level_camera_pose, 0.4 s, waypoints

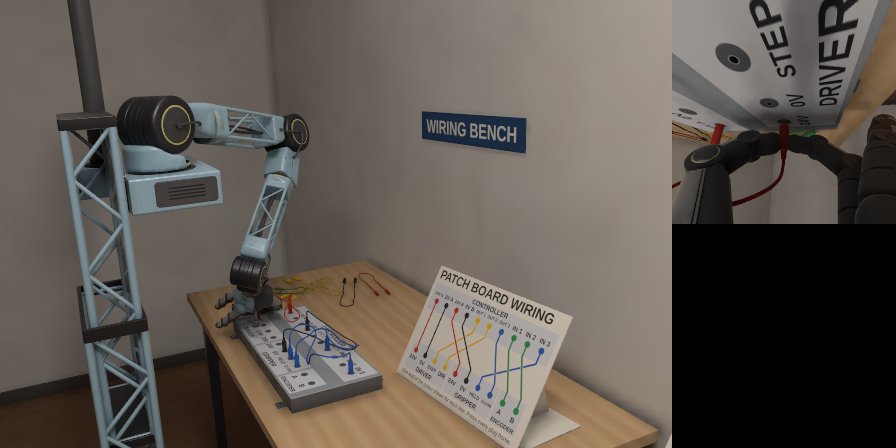R -278 703 1749, -6 70 71, -100 1 -9, 6, tips 0 -16 156, 30 116 164, 0 13 159, -30 118 162. Base. Camera 765, -1 24 97, 100 5 0
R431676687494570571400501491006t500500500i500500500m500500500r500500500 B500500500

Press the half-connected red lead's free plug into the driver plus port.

R430679687494570571400501491000t500517491i500493506m500474483r500488508
